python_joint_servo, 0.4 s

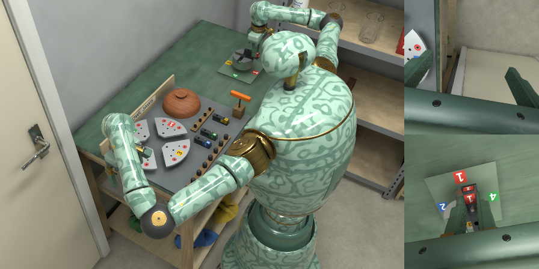R joints 122 79 -105 108 133 -115 61, 442 -432 139, -1 0 -100, -9 100 0, 16. L joints 64 75 -32 113 150 -148 94, 422 420 169, -1 0 -100, -1 100 0, 110. Torso joints 249. Base. Camera -203 908 1178, 38 -56 -74, -81 -59 2
right.servo_j([2.122, 1.381, -1.834, 1.883, 2.321, -1.999, 1.071])
right.gripper.move(0.016)
left.servo_j([1.110, 1.309, -0.561, 1.966, 2.617, -2.592, 1.639])
left.gripper.move(0.110)
torso.move(0.249)
base.move(0.000, 0.000, 0.000)

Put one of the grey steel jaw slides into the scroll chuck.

right.servo_j([2.116, 1.399, -1.833, 1.890, 2.307, -1.995, 1.057])
right.gripper.move(0.000)
left.servo_j([1.109, 1.310, -0.561, 1.967, 2.617, -2.591, 1.639])
